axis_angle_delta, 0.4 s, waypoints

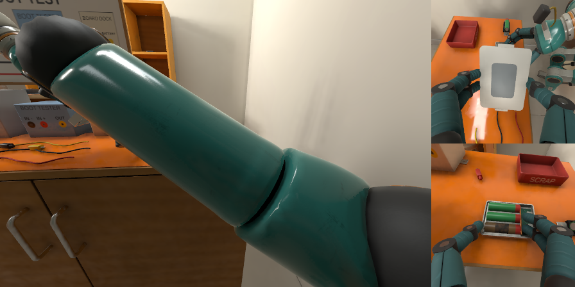R 434 282 27, 68 31 -66, 50 -86 10, 67, tips 0 -43 145, 12 41 147, -12 41 147. L 404 414 122, 29 -64 -71, -91 -41 0, 72, tips 0 45 145, 12 -44 146, -12 -44 147. Base. Camera 171 31 164, 87 31 -38, 34 -94 0

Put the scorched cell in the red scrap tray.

right position: 0.1 -0.1 -0.1; rotation: -0.79 0.28 -0.54 0.8; gripper: 6.3; thumb: 0.0 0.0 0.0; index: 0.0 -0.5 0.0; middle: 0.0 -0.5 0.0
left position: 0.0 0.0 0.0; gripper: 5.7; thumb: 0.0 -3.6 -0.9; index: 0.0 3.0 -0.6; middle: 0.0 3.2 -0.6
base: 0.0 0.0 0.0
